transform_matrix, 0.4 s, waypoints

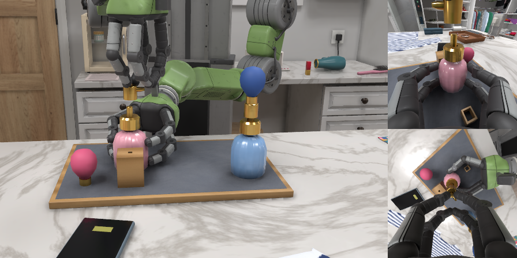R 565 24 168, 1 1 -100, -94 34 0, 5, tips 19 -10 146, 18 10 147, -18 5 145, -18 -5 145. L 549 4 45, 96 -11 -26, -11 -99 0, 49, tips 18 33 146, 18 -32 146, -18 -32 146, -18 33 146. Base. Camera 1190 195 297, -94 -13 -31, -14 99 1
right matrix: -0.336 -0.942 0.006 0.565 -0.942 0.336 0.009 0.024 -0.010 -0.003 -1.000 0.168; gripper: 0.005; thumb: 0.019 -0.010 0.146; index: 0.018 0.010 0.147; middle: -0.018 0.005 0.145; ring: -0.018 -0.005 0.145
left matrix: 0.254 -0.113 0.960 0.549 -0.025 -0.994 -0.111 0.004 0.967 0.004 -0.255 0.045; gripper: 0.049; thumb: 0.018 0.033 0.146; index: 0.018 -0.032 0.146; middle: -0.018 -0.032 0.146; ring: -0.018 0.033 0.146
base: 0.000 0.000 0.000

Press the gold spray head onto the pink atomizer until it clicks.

right matrix: -0.306 -0.952 0.000 0.563 -0.952 0.306 0.003 0.019 -0.002 0.001 -1.000 0.161; gripper: 0.000; thumb: 0.019 0.007 0.137; index: 0.018 -0.017 0.131; middle: -0.018 -0.017 0.132; ring: -0.018 0.017 0.132
left matrix: 0.254 -0.113 0.961 0.549 -0.025 -0.994 -0.110 0.004 0.967 0.003 -0.255 0.045; gripper: 0.035; thumb: 0.018 0.011 0.140; index: 0.019 0.001 0.134; middle: -0.017 0.001 0.134; ring: -0.017 0.000 0.135
